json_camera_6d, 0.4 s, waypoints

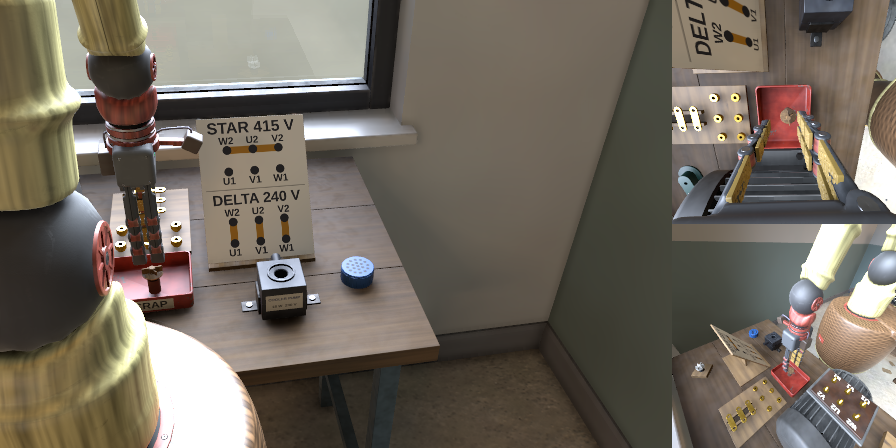R -285 25 1009, -5 81 59, 23 58 -78, 44. Base. Camera 718, 5 -81 -58
{"arm": {"position": [-0.285, 0.025, 1.009], "rotation": [0.972, -0.096, 0.213, 0.228, 0.581, -0.781], "gripper": 0.044}, "base": [0.000, 0.000, 0.000]}

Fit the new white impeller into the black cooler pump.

{"arm": {"position": [-0.326, -0.084, 1.105], "rotation": [0.972, -0.095, 0.213, 0.228, 0.577, -0.784], "gripper": 0.044}, "base": [0.000, 0.000, 0.000]}
